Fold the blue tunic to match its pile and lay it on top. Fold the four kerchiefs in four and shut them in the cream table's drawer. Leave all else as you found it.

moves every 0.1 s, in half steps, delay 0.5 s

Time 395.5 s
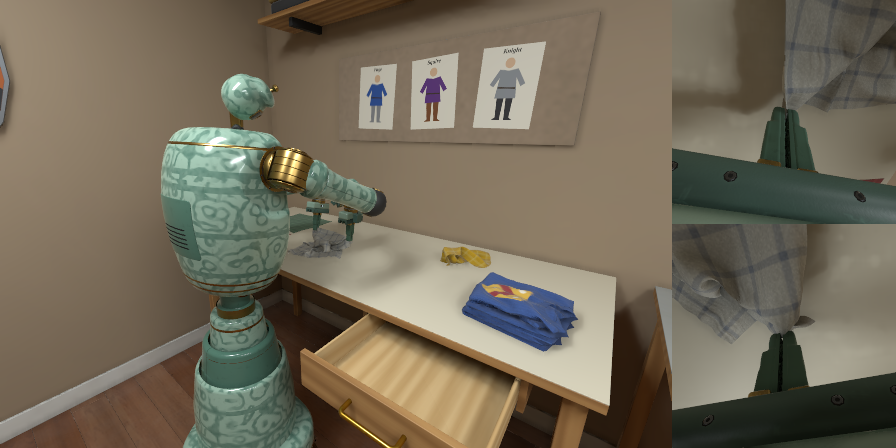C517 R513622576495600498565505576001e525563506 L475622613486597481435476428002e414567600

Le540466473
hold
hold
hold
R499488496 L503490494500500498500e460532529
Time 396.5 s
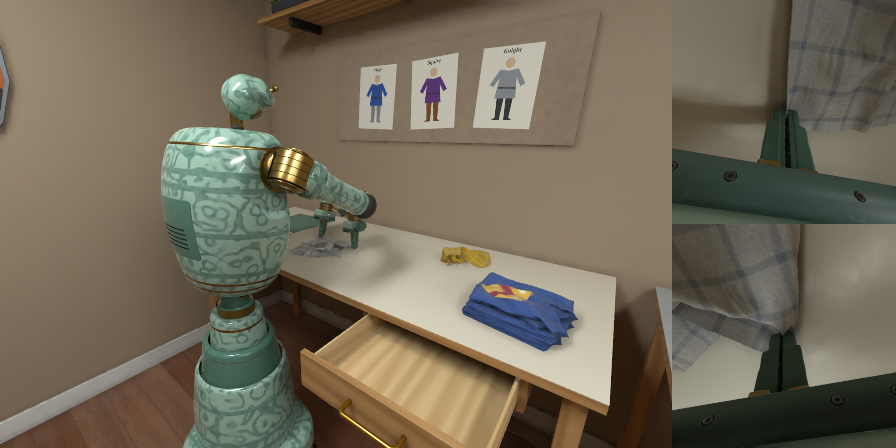C517 R518630581500600500565500576001e520565510 L480630619482596481436474428002e432558590

R484424482503502505500 L481424477508500483500
R483424479503502506500 L479422477506498483500
R483424479503500506500 L479422477506498483500
R481422477505500505500 L479422475506500485500
R479422477510502501500 L478422473504500486500
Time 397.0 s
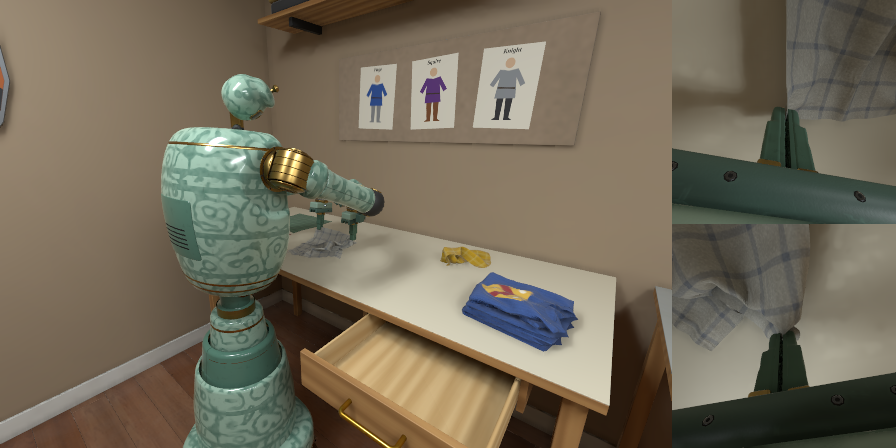C517 R515616578497600504566499575001e527560505 L477616616495599488434487426002e410568602

R477426475510502499500 L478424473502498488500
R478426473510502499500 L478424473502498488500
R478424473512502500500 L476424472502498488500e473464520
R476422472512502500500 L476422472502498488500e475464519
R476424472512500500500 L476422472502500488500e477458517
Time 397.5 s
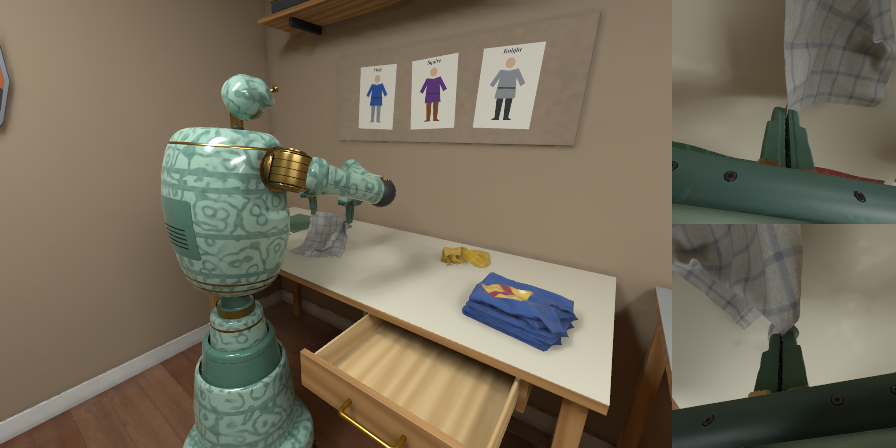C517 R511597573494599509567497575001e533553500 L471597610509599495434502425002e398565609

R477426475510500499500 L478424473501500490500e479454517
R481438479508502499500 L481438477501498490500e484460512
R486456484506502501500 L486454484501498492500e489472509
R491476491 L493474491
hold
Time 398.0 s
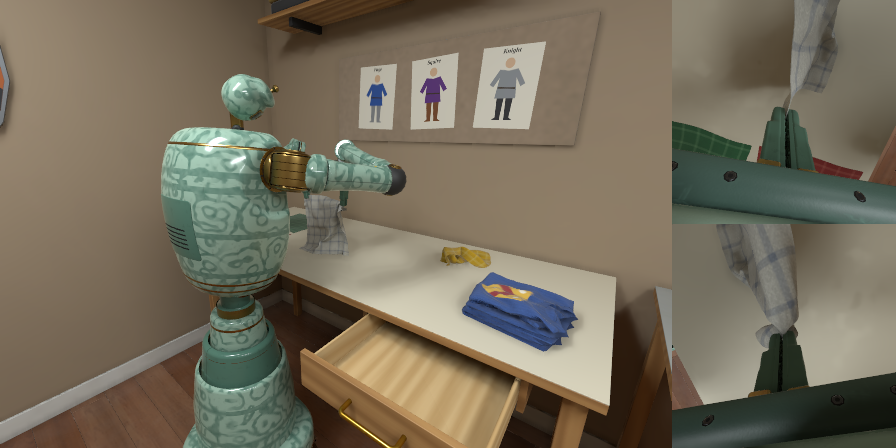C517 R504576566496598521568488573001e539542493 L465577602521598498436512424002e390555615

R500498500500500500500 L500498500
hold
hold
B495500500
B485500500
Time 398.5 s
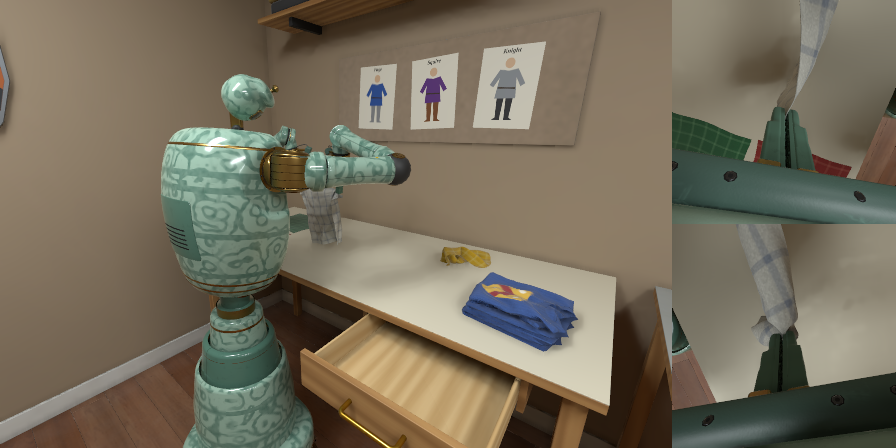C517 R501564561496596527568483571001e541533490 L461565598527596499438517424002e386547618

L497496495 B474500500
B463500500
B453500499
B445500499
B440500499
